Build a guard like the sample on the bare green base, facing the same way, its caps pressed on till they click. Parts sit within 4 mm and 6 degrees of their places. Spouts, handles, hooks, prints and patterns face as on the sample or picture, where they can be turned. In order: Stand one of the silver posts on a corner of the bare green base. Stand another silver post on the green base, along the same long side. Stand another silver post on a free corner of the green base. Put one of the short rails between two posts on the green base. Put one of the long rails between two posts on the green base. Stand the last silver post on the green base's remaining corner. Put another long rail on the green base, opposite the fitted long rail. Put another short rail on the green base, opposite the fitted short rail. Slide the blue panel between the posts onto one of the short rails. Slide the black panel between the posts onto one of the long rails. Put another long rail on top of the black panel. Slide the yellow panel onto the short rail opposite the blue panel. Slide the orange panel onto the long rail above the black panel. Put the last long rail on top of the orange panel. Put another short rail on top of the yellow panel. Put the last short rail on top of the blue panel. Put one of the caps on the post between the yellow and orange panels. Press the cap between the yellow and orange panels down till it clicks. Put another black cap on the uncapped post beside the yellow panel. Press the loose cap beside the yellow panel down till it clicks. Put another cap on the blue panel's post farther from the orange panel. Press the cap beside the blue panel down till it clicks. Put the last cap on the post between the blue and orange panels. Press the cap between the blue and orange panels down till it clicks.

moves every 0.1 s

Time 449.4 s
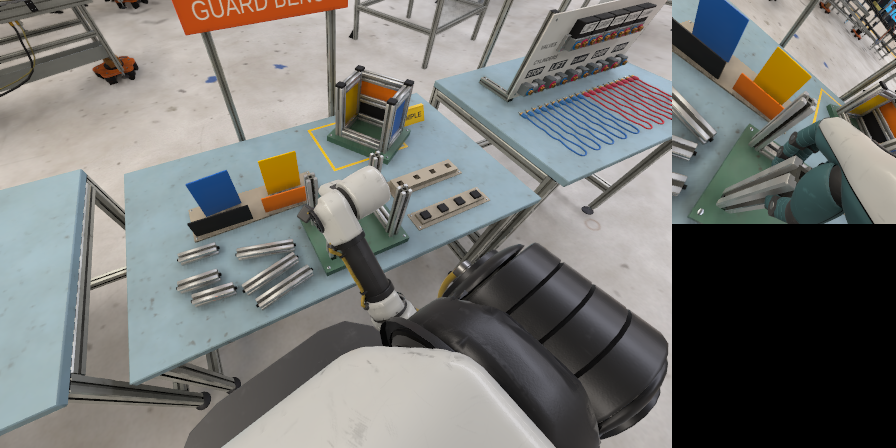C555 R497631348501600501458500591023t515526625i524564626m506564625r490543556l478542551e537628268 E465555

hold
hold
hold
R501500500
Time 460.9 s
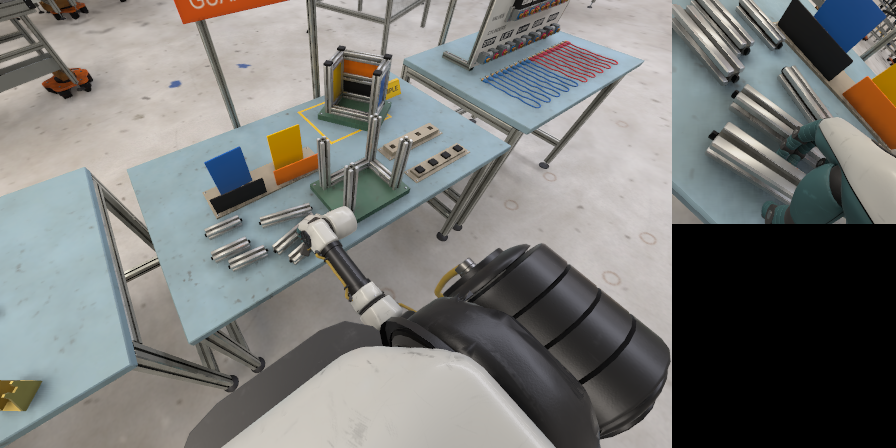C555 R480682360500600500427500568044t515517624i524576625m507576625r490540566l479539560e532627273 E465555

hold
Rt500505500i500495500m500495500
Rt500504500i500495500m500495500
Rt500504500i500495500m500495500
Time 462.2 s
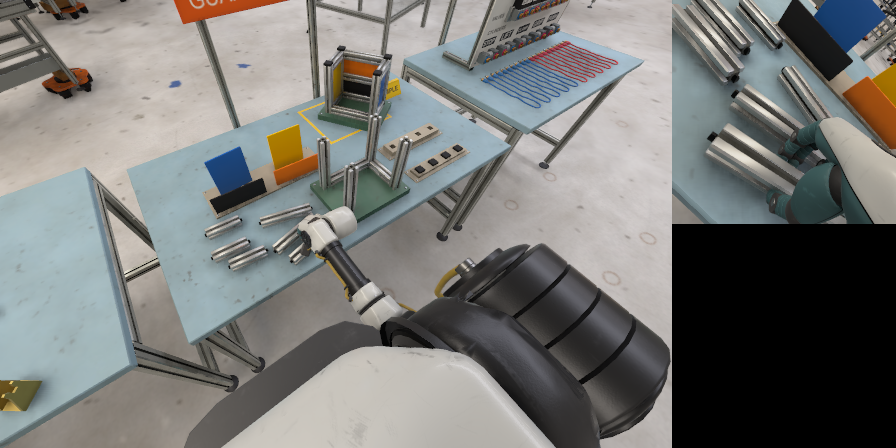C555 R481682360500600500427500568022t515530624i523567625m506568624r490540563l479539557e532627273 E465555

Ri499491498m500492498r500500497l501501498
Rl501500498
Rt502516495m500493498r500500497l500500498
Rr500500497l500500498
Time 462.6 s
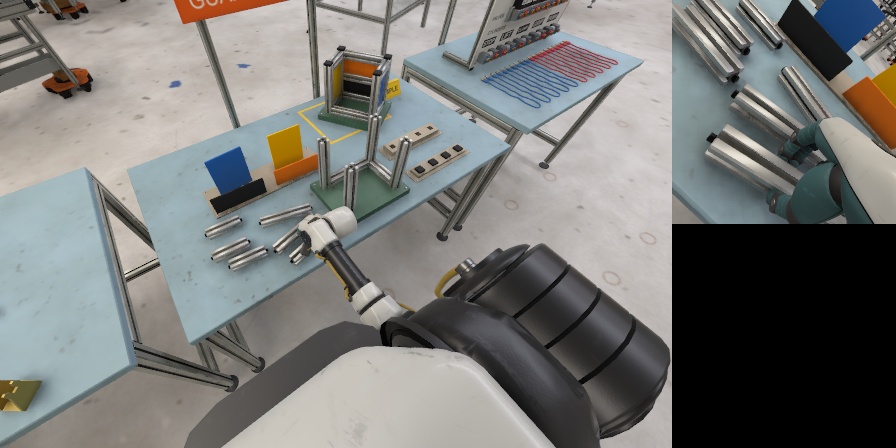C555 R480682360500600500427500568022t515530624i523567625m506567625r490540560l479540555e532627273 E465555

hold
Rr500501498l500501498
R499496499
R499491499
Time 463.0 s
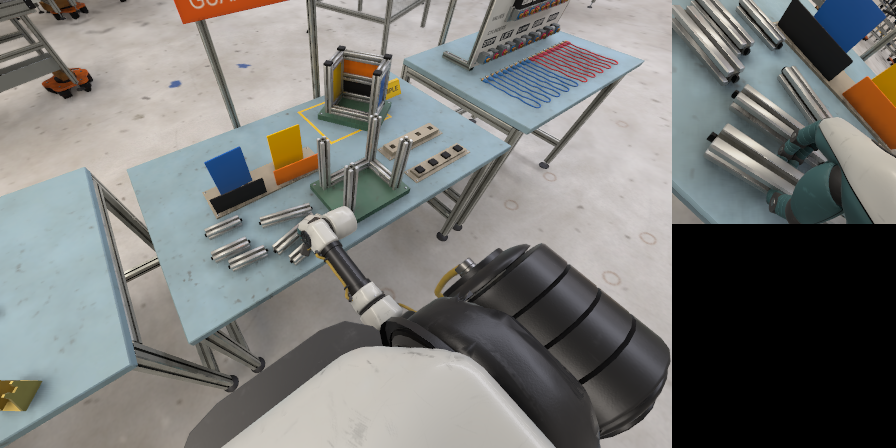C555 R480681360500600500427500568022t515530624i523567625m506567625r491541558l479541552e532627272 E465555

R499483500r499501499l500501499
R499474500
R503466500
R510460501500501500500r500501499l500501499
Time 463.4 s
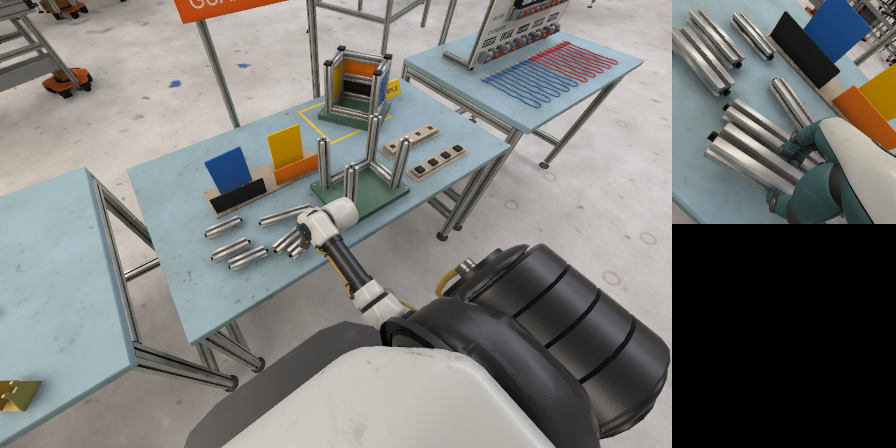C555 R481673360500600500427500568022t515530624i523567625m506567625r490541557l478541552e533627273 E465555

R522459503500502500500
R535461506501503500500
R545464508501504500500
R548466508501504500500
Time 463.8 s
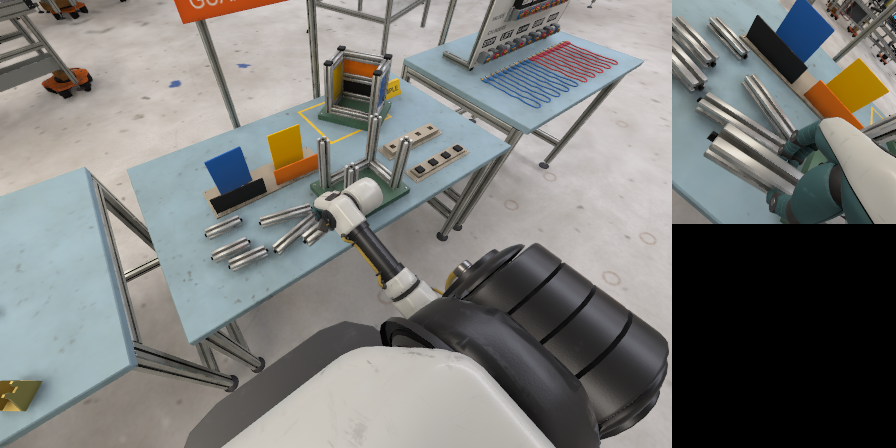C555 R496657363500600501431499572022t515530624i523567625m506567625r490542556l478542551e549625277 E465555

R547466508501504500500
R543467508501503500500
R539468511500503500500
R534470515500503500500
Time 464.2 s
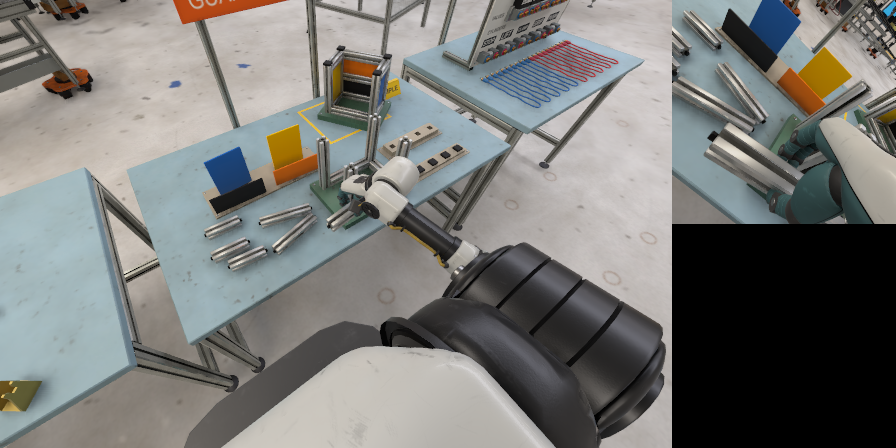C555 R513644367500600502434499575022t515530624i523567625m506567625r490542556l478542551e578610286 E465555

R531470520501504500500
R527468526501504500500
R525465534501504499500
R519464542501504499500
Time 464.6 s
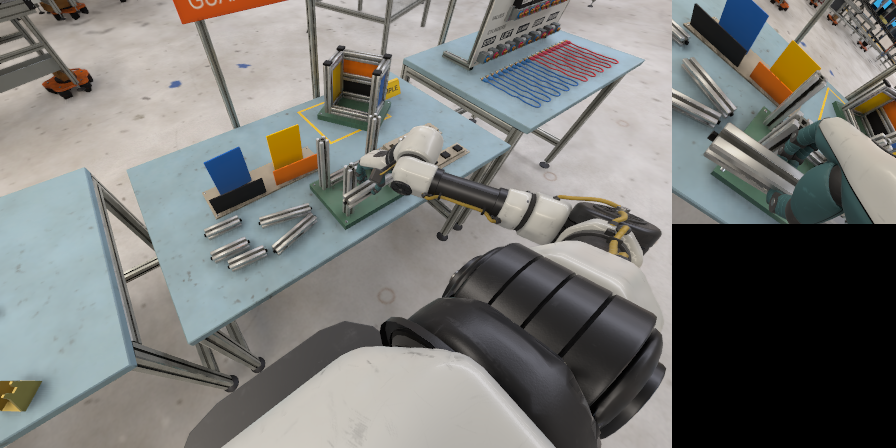C555 R524632378500600503438498579022t515530624i523567625m506567625r490542556l478542551e596581299 E465555

R515465547501504499500
R510467547501504500500
R509469544501503500500
R507473538501502500500
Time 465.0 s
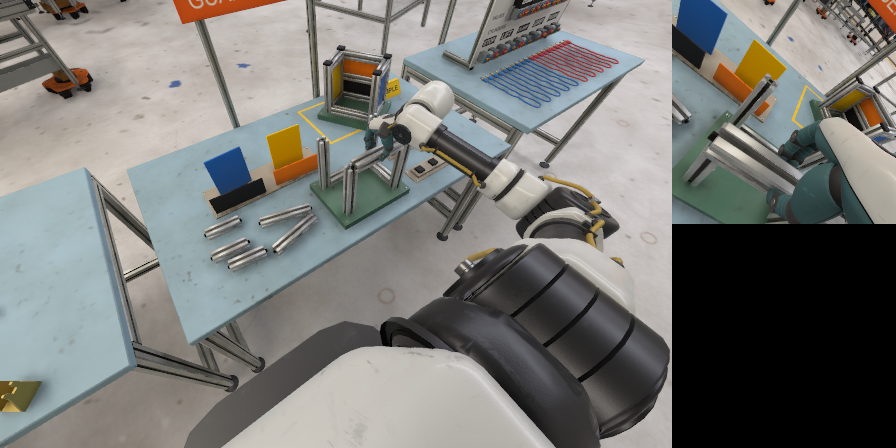C555 R529620397500600503442497581022t515530624i523567625m506567625r490542556l478542551e588583308 E465555

R505480528501502499500
R503490517
R501500508
R500507503
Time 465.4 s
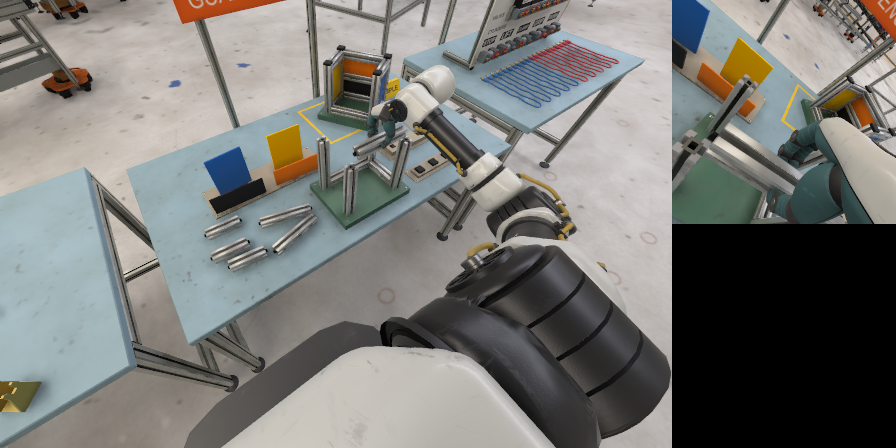C555 R531618404501600504443497582022t515530624i523567625m506567625r490542556l478542551e580588312 E465555

R500510500
R500506499t501515496m499492497r500501499
R500501498501501500500
hold
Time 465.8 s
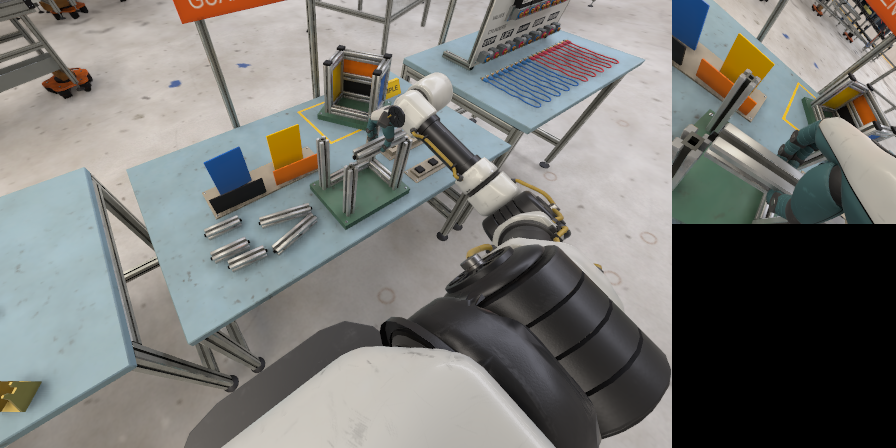C555 R531621404501600504444497583022t515530624i523567625m506567625r490543556l478542551e578590312 E465555

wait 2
R499497499
hold
R500499498500499500500
R501501496
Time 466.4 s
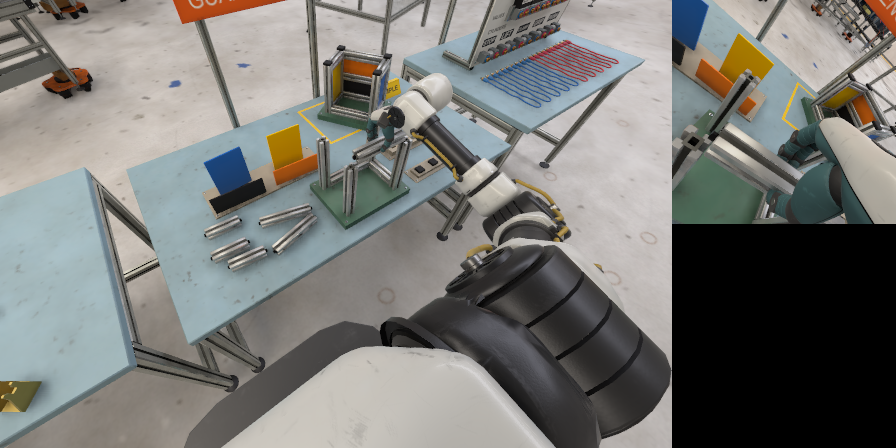C555 R531621404500600505444497582022t515530624i523567625m506567625r490543555l478542551e579590311 E465555

R501504496
R501506497499500500500
R500508498
R499508499500500500500
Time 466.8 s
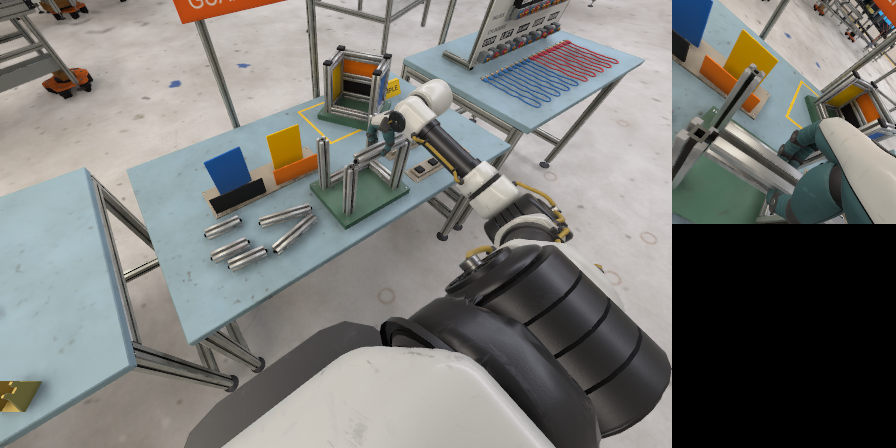C555 R531624403500600503443497582022t515530624i523567625m506567625r490543555l478542551e579591311 E465555

R499507499
R499505499
R499502499
hold
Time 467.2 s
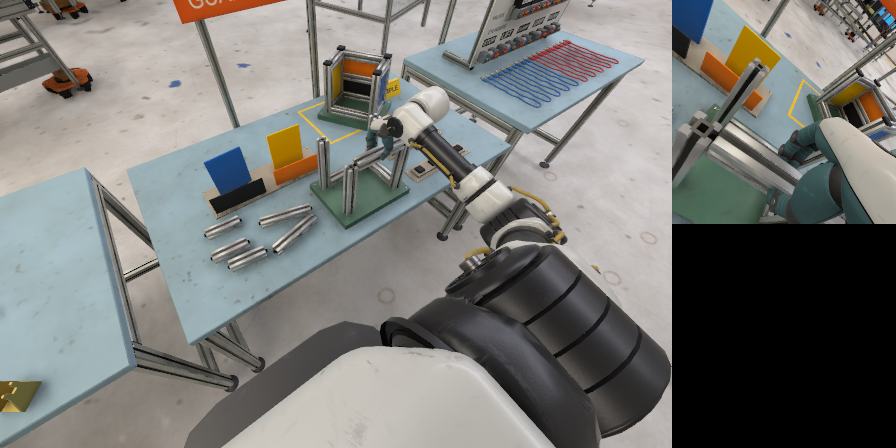C555 R531628403500600504443497582022t515530624i523567625m506567625r490543555l478542551e578593310 E465555

hold
hold
Rt500515495
hold
R500496498
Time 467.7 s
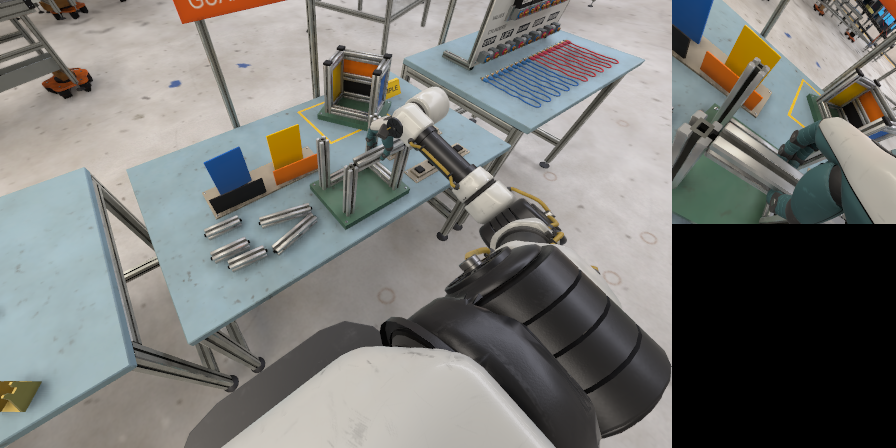C555 R531628403500600504443497582022t515530624i523567625m506567625r490543555l478542551e578593310 E465555

hold
hold
hold
R499502498
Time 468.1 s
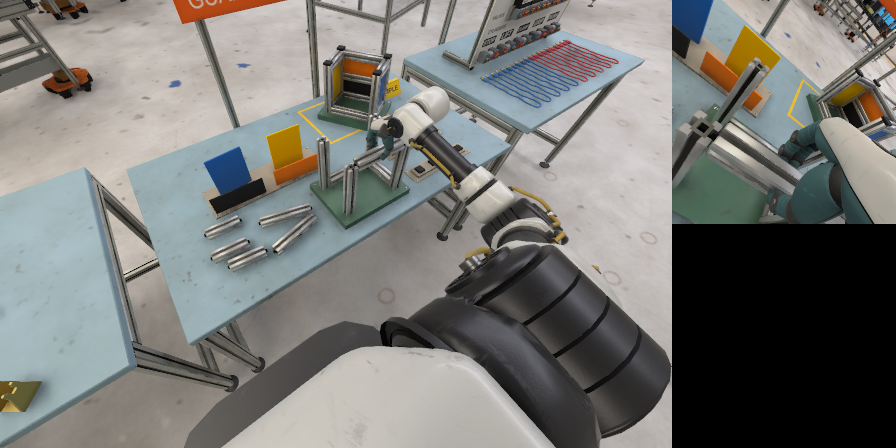C555 R531628403500600504443497582022t515530624i523567625m506567625r490543555l478542551e578593310 E465555

R499508498
R500518498
R500524498
R499527498
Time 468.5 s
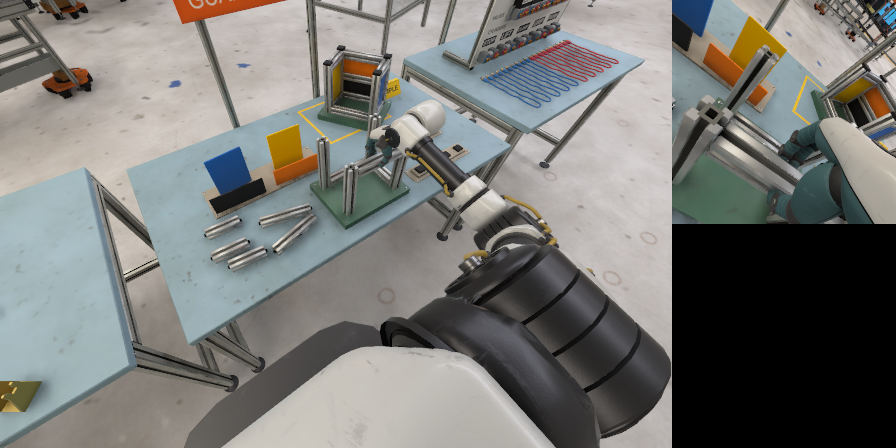C555 R531636403500600504443497582022t515530624i523567625m506567625r490543555l478542551e576596308 E465555

R499528499
R499528499
R499528498
R499528498
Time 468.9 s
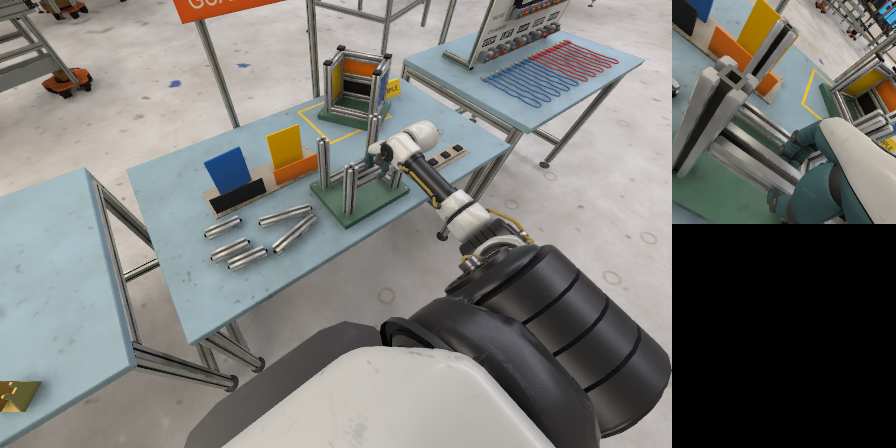C555 R531647403500600504443497582022t515530624i523567625m506567625r490543555l478542551e571602306 E465555

R499527498
R500528499501500500500
R500528499
R499528498
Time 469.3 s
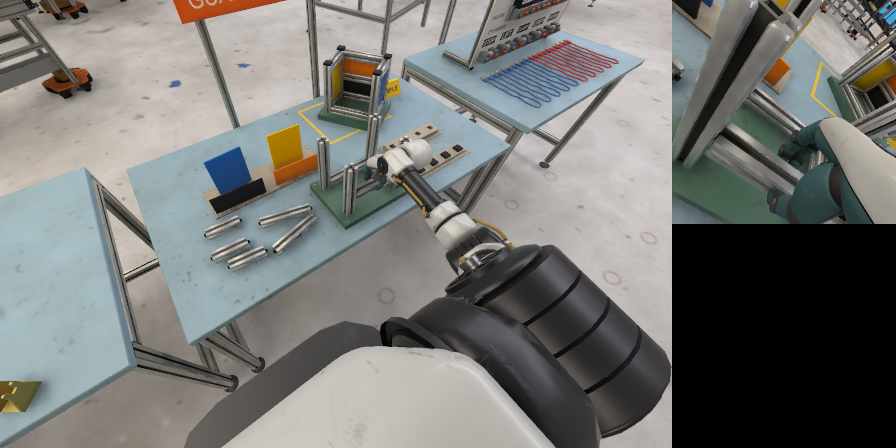C555 R531662403500600504443497582022t515530624i523567625m506567625r490543555l478542551e566607304 E465555

R499526499
R500523499
R500519498
R500513498
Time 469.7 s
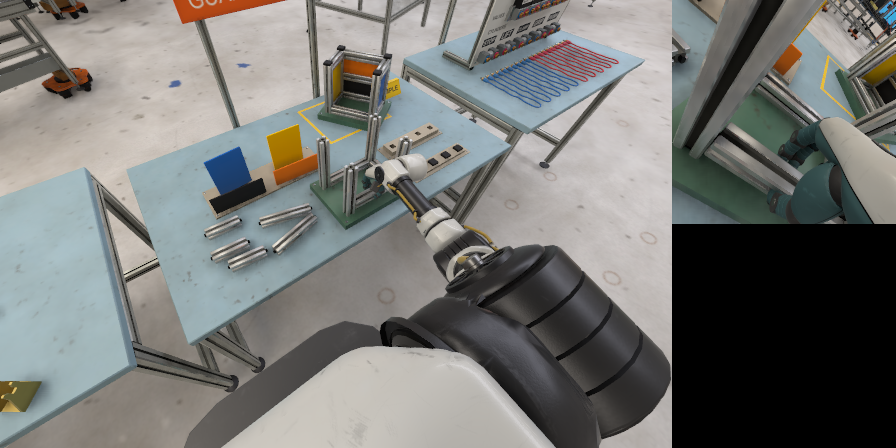C555 R532672403500600504443497582022t515530624i523567625m506567625r490543555l478542551e560609304 E465555

R499509498
R499507499
R500505499
R500502499
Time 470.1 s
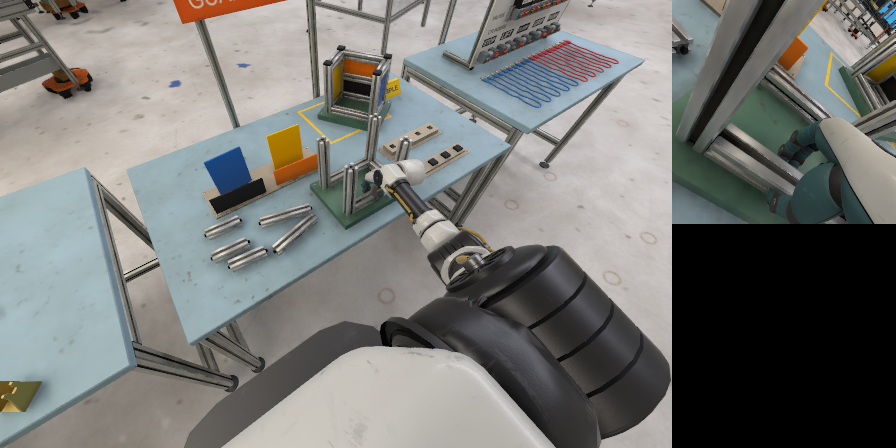C555 R532676403500600504443497582022t515530624i523567625m505567625r490543555l478542551e558610305 E465555

hold
R499498498
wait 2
Rt500507498i500496499m500496498
Rt499500500i500499500m500499500
Rt500498500i500502500m500502500
Rt500496500i500504500m500504500
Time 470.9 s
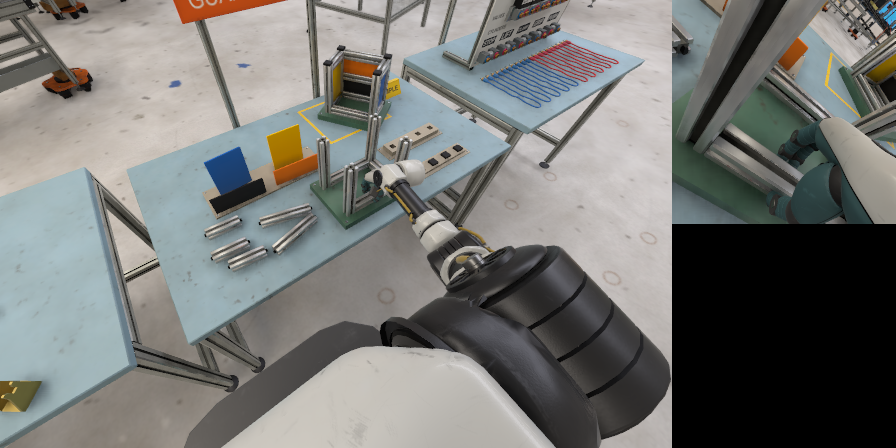C555 R531676403500600504443496582026t514528624i523569625m506569625r490543555l478542551e558610305 E465555

Rt500490500i500509500m500509500r500499502l500499501
Rt501490500i500509500m500509500r500498506l501498505
R500498499i500504500m501504500r500499504l500499503
Rr500497504l501498505
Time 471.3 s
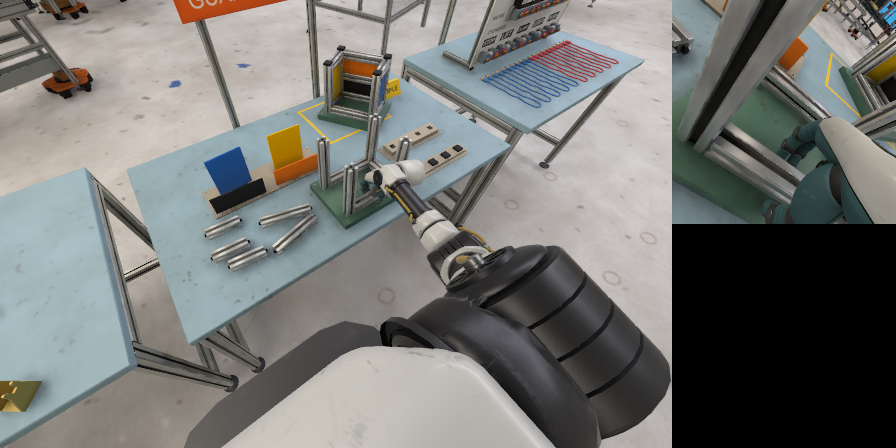C555 R532676403500600504443497582044t515518624i523577625m506577625r490541560l478541554e558610305 E465555

Rr500499505l500500503
hold
Rr500501503l500500502
Rr500500502
Rr500500501
